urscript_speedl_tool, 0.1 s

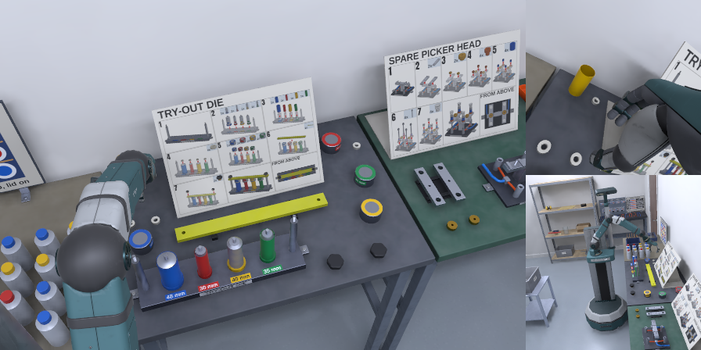R -309 1021 802, -10 100 -1, 3 1 100, 49, tips 15 15 125, 21 79 125, 4 79 125. Base. Camera 1166, -1 77 63, 100 1 0

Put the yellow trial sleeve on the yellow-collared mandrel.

speedl(in_tool([0.115, 0.188, 0.043, 0.01, 0.14, 0.05]), a=5)
rq_move(124)
set_thumb([0.000, 0.000, 0.000])
set_index([0.000, 0.000, 0.000])
set_middle([0.000, 0.000, 0.000])
set_base([0.000, 0.000, 0.00])
